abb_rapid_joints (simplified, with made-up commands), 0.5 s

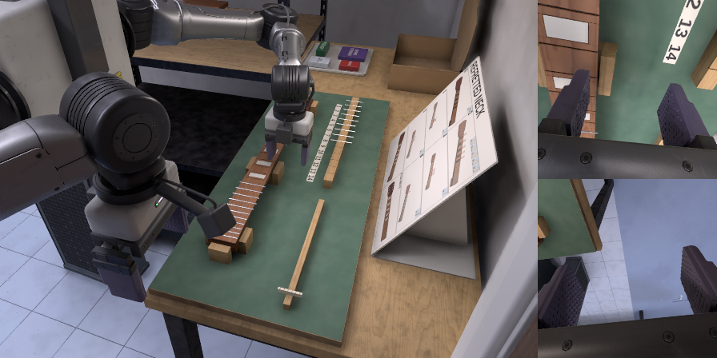R joints 117 68 -101 129 -74 94 -119, 380 -300 274, 0 0 -100, 0 -100 0, 94. L joints 73 48 -84 123 77 -91 -17, 419 186 92, 0 0 -100, 100 -3 0, 66. Torso joints 336. Base. Camera 606 -572 638, -23 75 -62, 96 29 -1
T_ROB_R: MoveAbsJ [116.6,67.6,-101.3,128.8,-73.8,94.1,-119.2], v10, fine, tool0;
T_ROB_R: g_MoveTo 94.0;
T_ROB_L: MoveAbsJ [73.1,47.9,-83.8,123.1,77.3,-90.8,-16.9], v10, fine, tool0;
T_ROB_L: g_MoveTo 66.2;
Set_torso [335.7];
Set_base [0.0,0.0,0.0];

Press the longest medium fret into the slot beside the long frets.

T_ROB_L: MoveAbsJ [73.4,56.5,-81.6,110.7,79.6,-88.2,-37.6], v300, fine, tool0;
Set_base [0.0,-0.2,0.0];
